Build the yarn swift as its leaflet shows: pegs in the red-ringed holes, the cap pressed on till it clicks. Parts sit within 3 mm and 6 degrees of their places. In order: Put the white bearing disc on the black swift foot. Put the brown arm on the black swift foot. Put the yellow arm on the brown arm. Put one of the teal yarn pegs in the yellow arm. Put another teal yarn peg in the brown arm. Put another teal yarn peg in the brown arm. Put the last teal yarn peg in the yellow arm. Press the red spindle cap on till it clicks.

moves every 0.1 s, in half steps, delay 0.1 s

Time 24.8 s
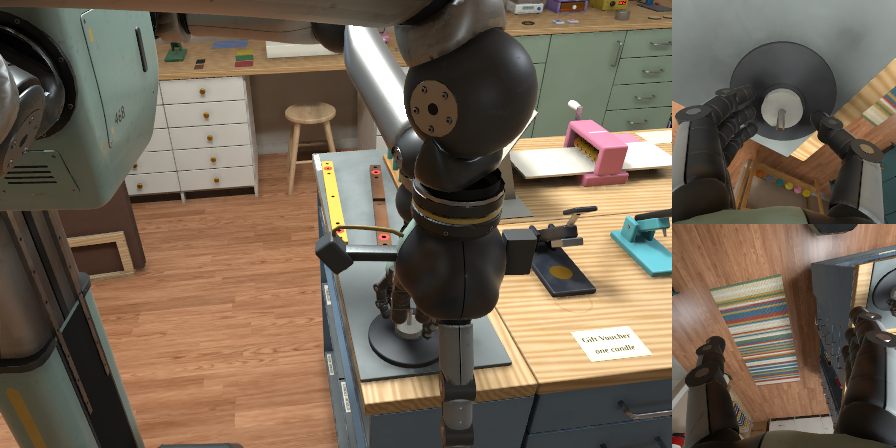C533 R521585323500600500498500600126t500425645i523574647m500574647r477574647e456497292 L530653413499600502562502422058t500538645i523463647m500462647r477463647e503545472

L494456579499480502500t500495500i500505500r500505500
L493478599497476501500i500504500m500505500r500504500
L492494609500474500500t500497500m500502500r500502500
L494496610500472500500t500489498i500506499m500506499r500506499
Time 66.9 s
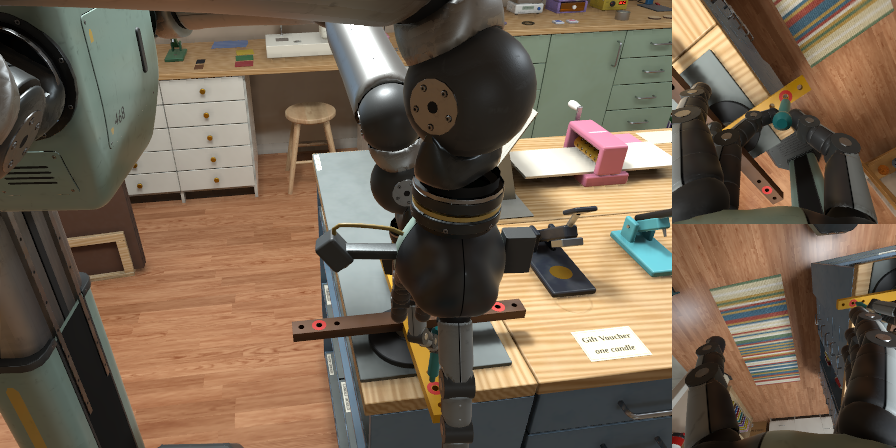C533 R521585323500600500498500600126t500425645i523574647m500574647r477574647e456497293 L533631375523597487448500415007t500512643i523420644m500488646r477421645e500533453

hold
L496498505
L497498507t500473484i500502500m500544467
hold
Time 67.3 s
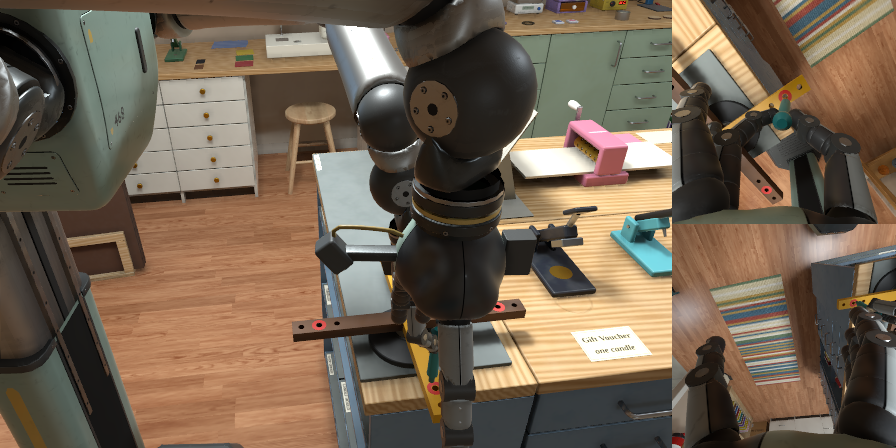C533 R521585323500600500498500600126t500425645i523574647m500574647r477574647e456497293 L532631376523596487448500415007t500512643i523421645m500488646r477421645e500533453

hold
hold
hold
L498500499503500499500
L500502496505500498500
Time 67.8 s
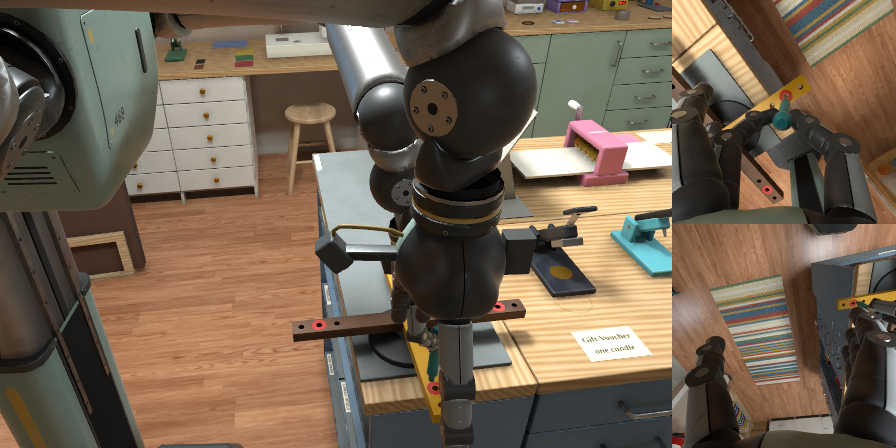C533 R521585323500600500498500600126t500425645i523574647m500574647r477574647e456497293 L533632376523597487448501414007t500512644i523422645m500488646r477421645e500533452

L501504494505500498500
L502504492505500498500
L503504495506500496500
L499506497
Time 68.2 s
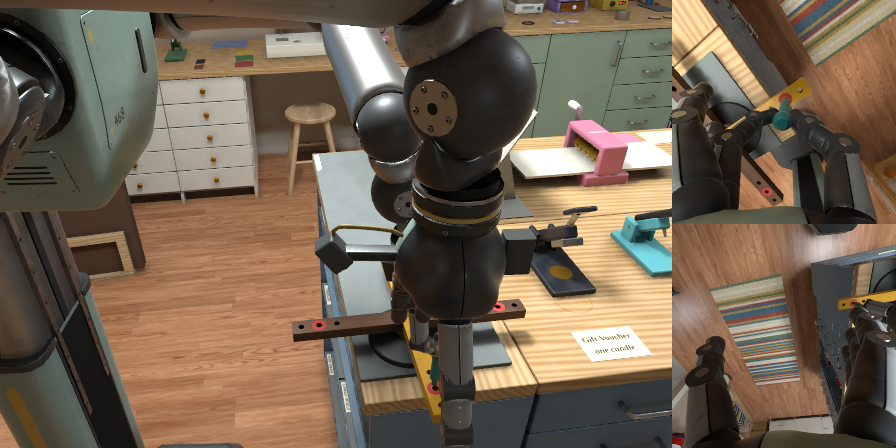C533 R521585323500600500498500600126t500425645i523574647m500574647r477574647e456497293 L533633374524597492448506415007t500512644i523422645m500488646r477421645e498534447

L497508501
L496508503
L498508504
L498510504
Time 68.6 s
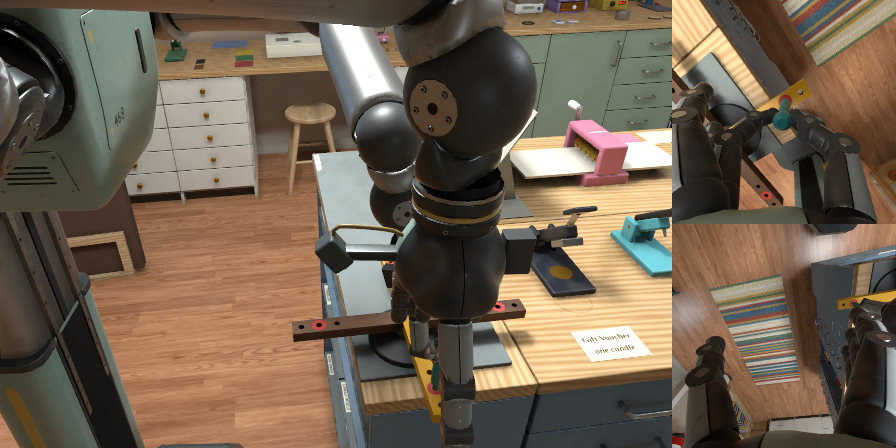C533 R521585323500600500498500600126t500425645i523574647m500574647r477574647e456497293 L534635373525597492448506415007t500512644i523422645m500488646r477421645e498535446

L496510503
L497510501
L497510501
L498508504
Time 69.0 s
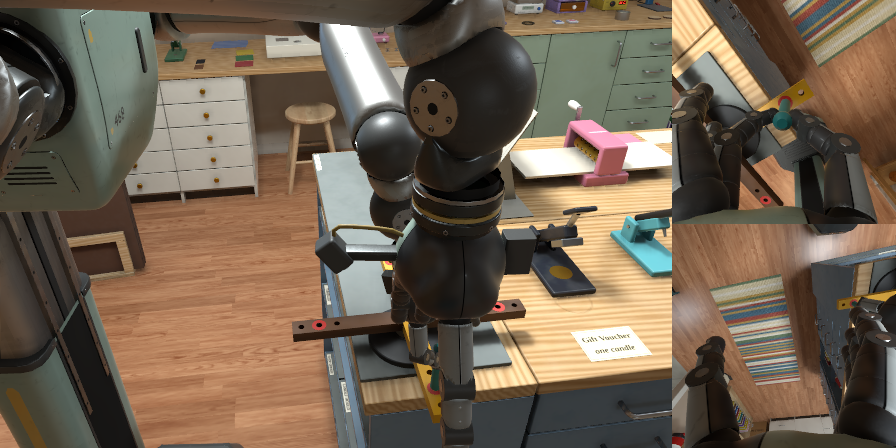C533 R521585323500600500498500600126t500425645i523574647m500574647r477574647e456497293 L533638373525597492448506415007t500512644i523422645m500488646r477421645e498537445

L498502504
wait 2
Lt500480490m500534479
Lt500494498m500511496
Lt500501500m500500501
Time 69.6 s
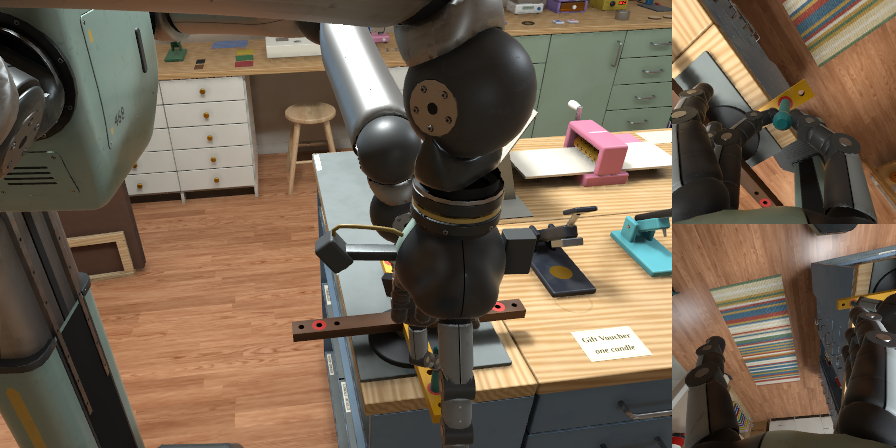C533 R521585323500600500498500600126t500425645i523574647m500574647r477574647e456497293 L533638373525597492448506415007t500513644i523422645m500488646r477421645e498537445

Lm500499500
Lt500500499
Lt500500499m500500499
Lt500503499i500498499m500497499r500498499
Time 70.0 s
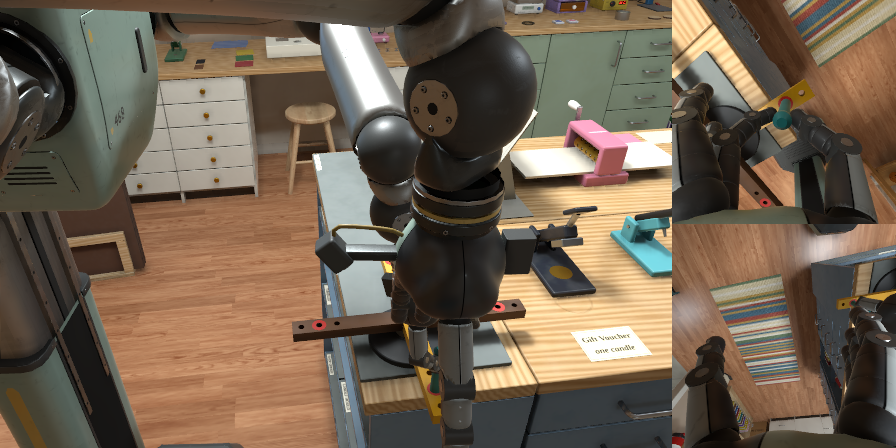C533 R521585323500600500498500600126t500425645i523574647m500574647r477574647e456497293 L534638373525597492448506415012t500515644i523422645m500485647r477421645e498537445

Lt500508500i500490495m500493499r500490495
Lt500511501i500484491m500491500r500486492
Lt500508501m500494500r500486492
Lt500504501i500486490m500497501r500490493
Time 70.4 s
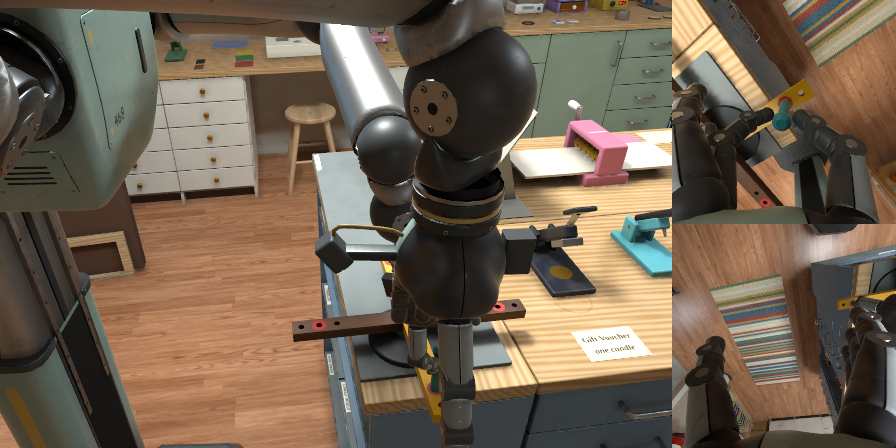C533 R521585323500600500498500600126t500425645i523574647m500574647r477574647e456497293 L534638373525597492448506415025t500522644i523411639m500479646r477411640e498537445

Li500489492r500491493
L497494501r500492493
L497478501i500496497r500493494
L497456505i500498499
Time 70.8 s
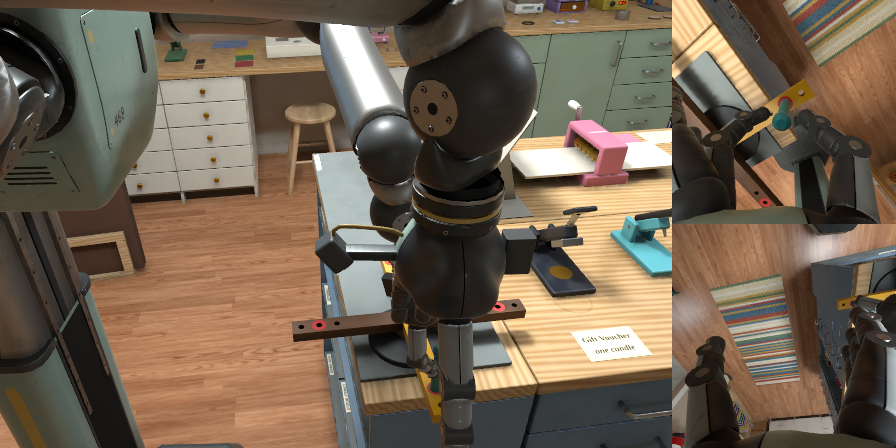C533 R521585323500600500498500600126t500425645i523574647m500574647r477574647e456497293 L533638373525597492448506415030t500524645i523399630m500477647r477401632e498536445

L498432519500498500500
L498424537500494500500t500501500m500499500
L498446570500488500500
L499478599499482502500
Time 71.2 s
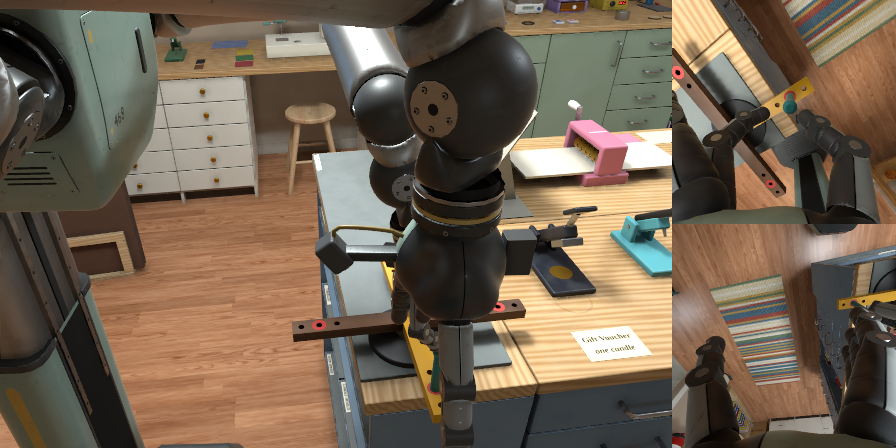C533 R521585323500600500498500600126t500425645i523574647m500574647r477574647e456497293 L534624379525596493451506413030t500524645i523397629m500477647r477398629e500527455

L502498612499480502500
L501504614499480502500
L500504613499480502500
L499504610500482500500e500494589
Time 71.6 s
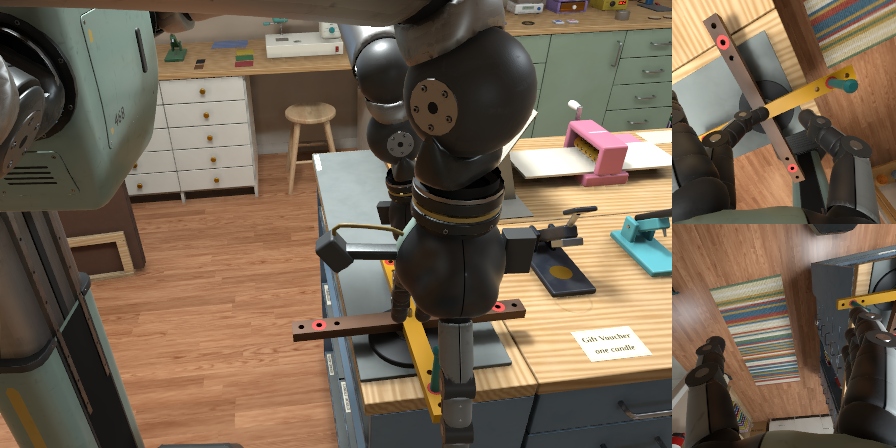C533 R522585323500600500498500600126t500425645i523574647m500574647r477574647e456497293 L535623403525597496464505407031t500525645i523397629m500476647r477398629e502526476

L500504611500482500500e495494586
L501502609499480502500
L501502609499480502500
L500504613500480500500
